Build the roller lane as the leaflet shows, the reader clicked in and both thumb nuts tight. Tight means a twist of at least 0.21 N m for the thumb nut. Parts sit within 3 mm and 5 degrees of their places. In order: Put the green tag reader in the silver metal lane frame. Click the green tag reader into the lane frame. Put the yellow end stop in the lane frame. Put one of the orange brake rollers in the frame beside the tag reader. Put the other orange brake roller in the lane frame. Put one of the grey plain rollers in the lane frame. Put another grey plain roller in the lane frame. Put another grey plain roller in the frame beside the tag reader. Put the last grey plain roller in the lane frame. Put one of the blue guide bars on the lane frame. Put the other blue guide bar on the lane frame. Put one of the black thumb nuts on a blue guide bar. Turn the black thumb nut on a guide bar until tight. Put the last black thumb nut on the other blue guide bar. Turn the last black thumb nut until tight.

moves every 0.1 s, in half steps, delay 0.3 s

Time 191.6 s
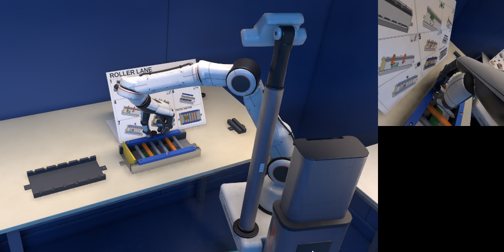C533 R483745608499600501575500566042t522536676i533599678m509599677r486557594l469555585e557649555

R494498536t506505499
R511500534t507509499
R517500532t505513498
R488500518t502518498
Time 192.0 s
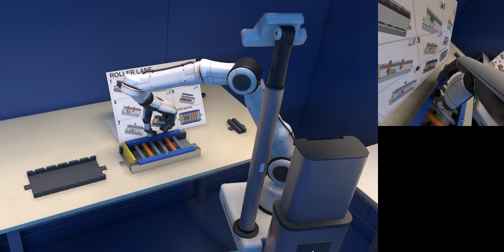C533 R484745612499600500574501567051t516528677i533599678m509599677r486557594l469555585e557650557

R465500496t497518498
R478498451t497508499
R511498423t497497501
R541496449t498494501
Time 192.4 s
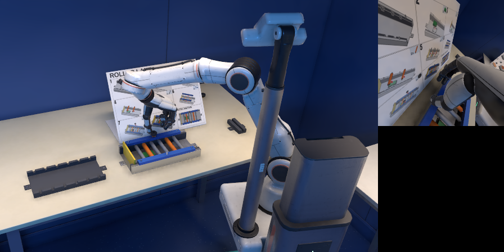C533 R484745619499600500575501566050t526528677i533600678m509599677r486557594l469555585e555651559

R547498497t498494501
R518498525
R488500532
R481500535
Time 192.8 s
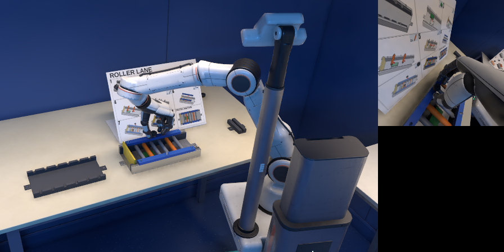C533 R482746608499600501575500566040t522538676i533599678m509599677r486557594l469555585e557649555

R492498536t506505500
R512498536t508509499
R517500532t506513498
R489500520t502517498
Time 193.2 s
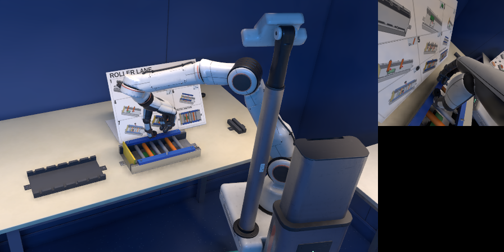C533 R484746612499600500574501567050t516528677i533599678m509599677r486557594l469555585e557650557

R465500496t497517498
R477498449t497506499
R511498423t497497500
R542496451t498494501
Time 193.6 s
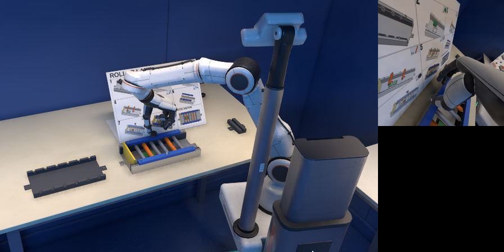C533 R483745619499600500575501566045t525534676i533600678m509599677r486557594l469555585e555651559

R547498497
R517500523
R486500533
R482500534
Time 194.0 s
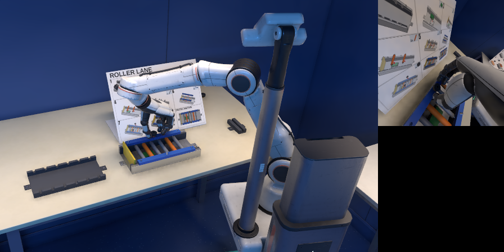C533 R483745608499600501575500566042t522536676i533599678m509599677r486557594l469555585e557649555

R494498536t506505500
R511498534t507509499
R517500532t505512499
R491500519t501516498
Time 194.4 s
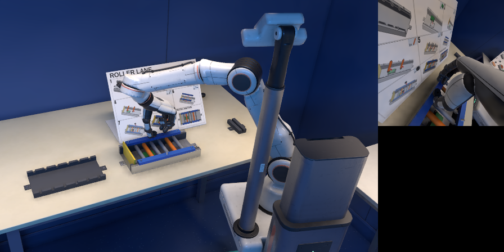C533 R483746613499600500574501567052t516527677i533600678m509599677r486557594l469555585e556650557

R465500496t497516497
R477498449t497506499
R505498423t497498500
Rt498495501
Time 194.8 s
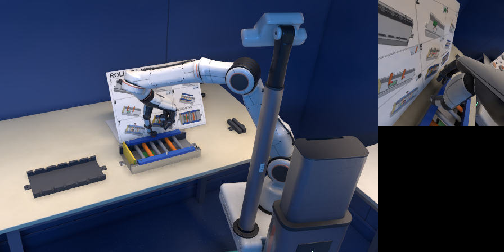C533 R483745619499600500575501566045t525533677i533600678m509599677r486557594l469555585e555651559

R503498497t499495501
R500498511
hold
hold
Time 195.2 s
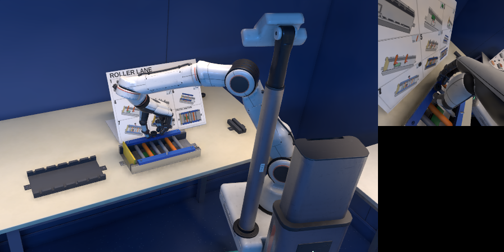C533 R481745608499600501575500566042t522537676i533600678m509599677r486557594l469555585e555651555

hold
R528500499
R549500498
R526498510
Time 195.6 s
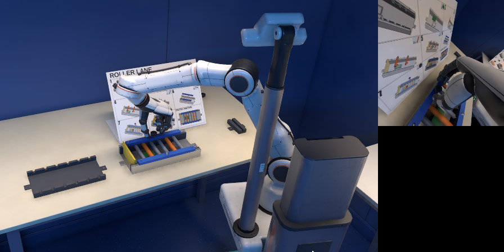C533 R480745609499600501575500566044t521534677i533600678m509599677r486557594l469555585e555651556

R490498526
R481500535
R491500535t506505500
R508500533t507509499
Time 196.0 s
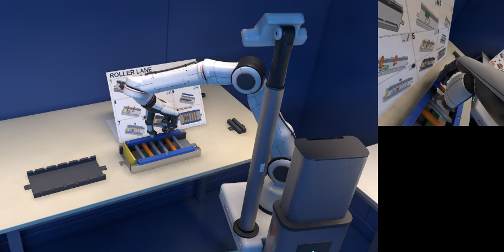C533 R486745609499600500575501567045t521533677i533600678m509599677r486557594l469555585e559648555

R517500532t505513498
R492500521t502518498
R465502500t498518497
R475500454t497508499
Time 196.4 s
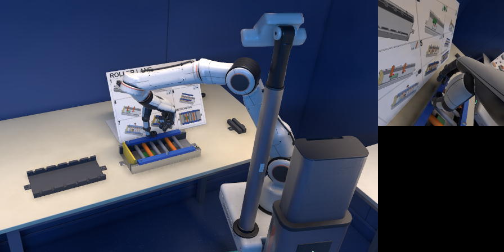C533 R483745615499600500574501567055t520523678i533600678m509599677r486557594l469555585e556650558

R506498421t497497500
R539496445t498494501
R549498491t498494501
R521498523
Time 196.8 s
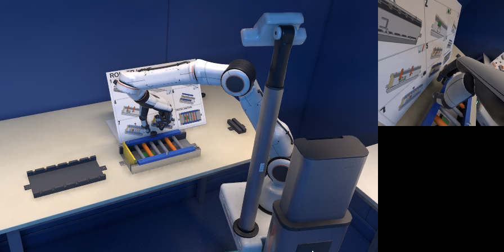C533 R480746618499600500575501566039t524540675i533600678m509599677r486557594l469555585e553653558

R488498532
R481500535t502501500
R491500535t506504500
R509498535t508509500
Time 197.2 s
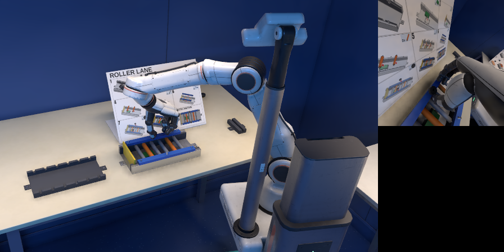C533 R486746610498600501575501567046t519532677i533600678m509599677r486557594l469555585e559648555

R517500532t506512499
R492500521t503517498
R465500500t498518498
R476500456t497509499
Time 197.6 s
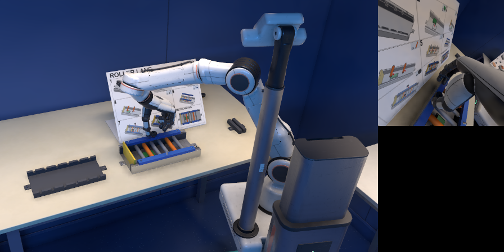C533 R483745616499600500574501567056t522522678i533600678m509599677r486557594l469555585e556650558

R507500422t497498500
R537496446t497494500
R549496491
R521498523
